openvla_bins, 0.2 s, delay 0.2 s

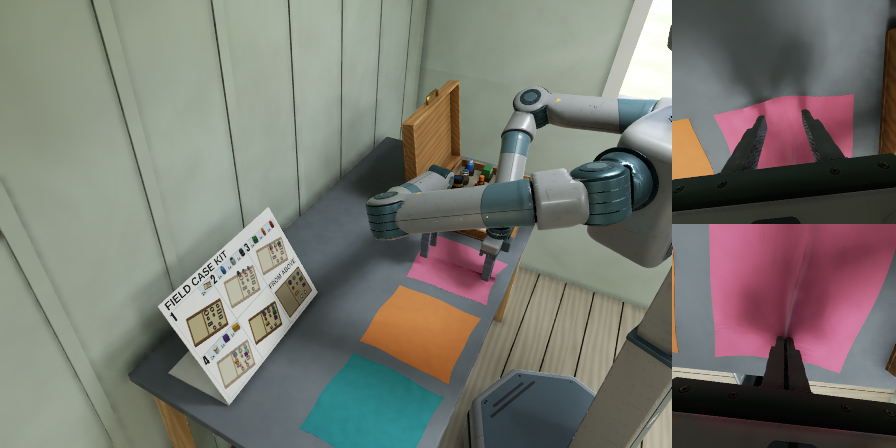R 459 158 1496, 0 80 60, 53 -51 68, 2. L 296 76 1563, 0 79 61, 53 -52 67, 55. Base. Camera 1045, 0 -80 -61

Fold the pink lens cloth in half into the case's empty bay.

128 128 128 128 128 128 7 129 132 130 128 127 129 105 128 128 128
